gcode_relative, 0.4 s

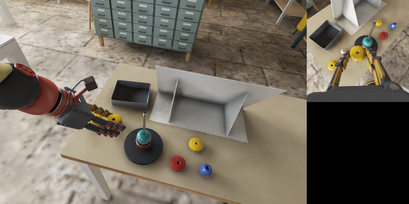R 558 -356 158, 31 -49 -81, -84 -55 1, 54. Camera 255 -461 604, 67 -4 -74, 1 -100 6

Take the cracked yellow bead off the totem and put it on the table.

G91 G1 X0.3 Y30.9 Z-79.4 A-0.2 B0.3 C3.1 S45.1
